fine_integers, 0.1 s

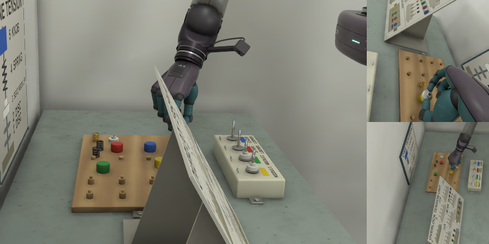R 472 37 76, 1 0 -100, 49 87 0, 7, tips 18 31 107, 19 62 108, 7 45 63, -10 42 56, -22 42 51. Base. Camera 511 1062 423, -4 -95 -30, -100 3 5
47152,3734,7611,7853,30340,25,749,1791,3087,10655,1891,6169,10784,671,4503,6301,-1043,4191,5604,-2183,4156,5068,0,0,0

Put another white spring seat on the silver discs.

40555,1807,8113,9280,30036,-19,0,1846,3837,10283,1999,5291,10375,674,4468,6324,-1002,4144,5659,-2108,4079,5108,1,-4,1
